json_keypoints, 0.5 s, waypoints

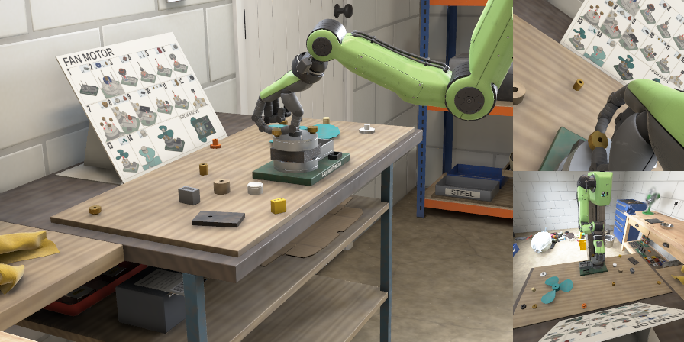R 558 -255 101, 1 0 -100, 95 -33 0, 6, tips 15 32 107, 22 63 109, 6 44 70, -10 42 62. Base. Camera 186 1241 491, 26 -92 -29, -96 -26 -4
{"arm": {"points": [557.6, -255.4, 220.7, 545.8, -251.0, 100.6, 570.6, -259.6, 100.7], "thumb": [14.8, 32.5, 107.0], "index": [21.7, 63.1, 109.2], "middle": [6.3, 44.3, 69.7], "ring": [-10.2, 41.6, 62.0]}, "base": [0.0, 0.0, 0.000]}

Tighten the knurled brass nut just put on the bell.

{"arm": {"points": [558.1, -255.9, 219.3, 543.6, -250.8, 99.2, 573.3, -261.2, 99.3], "thumb": [19.5, 28.3, 106.5], "index": [17.5, 66.5, 108.6], "middle": [6.3, 44.3, 69.0], "ring": [-10.2, 41.6, 62.1]}}
